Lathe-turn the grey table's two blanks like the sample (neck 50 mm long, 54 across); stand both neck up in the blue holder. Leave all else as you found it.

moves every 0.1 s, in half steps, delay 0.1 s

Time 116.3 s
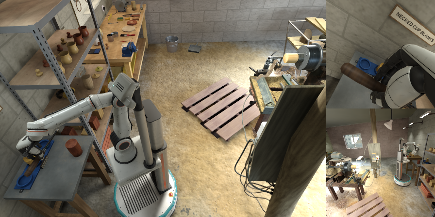C546 R307744397499600499402499521026t522539676i530586678m506586678r483582673l461584655e430681449

Rt498526493m500491496 B498500504
B495500510
B492500515
B490501521
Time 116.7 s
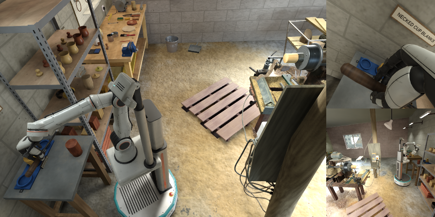C546 R309744395499600499402500519026t521538676i530586678m506586677r483582673l461584655e432681450

B487501527
B484501533
B481501538
B479501543
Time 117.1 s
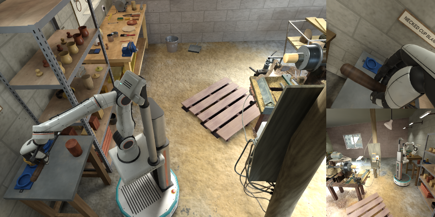C546 R319744388499600499400500510026t521538677i530586678m506586677r483582673l461584655e438681453

B477500548
R501498502 B475500552
B472500558
B470501562
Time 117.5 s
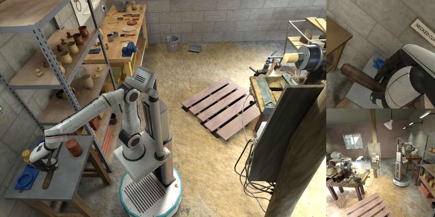C546 R339744377500600499400499495026t521538677i530586678m506586677r483582673l461584655e446681460

B468501565
B466500569
B465500572
B464500575
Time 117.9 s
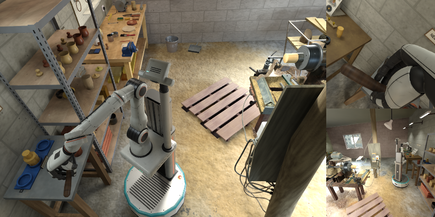C546 R364744368500600499403499477026t521538677i530586678m506586677r483582673l461584655e454681467

B463500577
Rt499528492i499485495m501491496 B461500580
B460499583
B460499583
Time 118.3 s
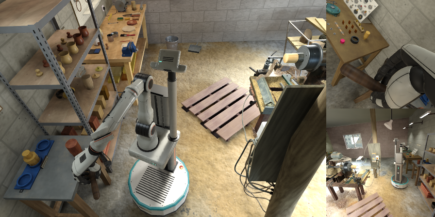C546 R399744363500600499411499455026t521538677i530586678m506586677r483582673l461584655e463681480

B459500584
B459500584
B459500585
R496498502499500498500 B459499586
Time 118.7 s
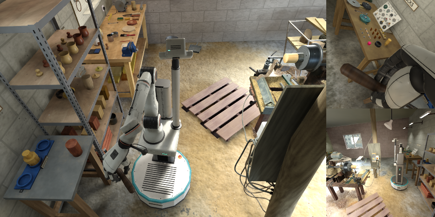C546 R437744367500600499425499434026t521538677i530586678m506586677r483582673l461584655e469681497

B460500583
B460500583
B460500582
B461500579
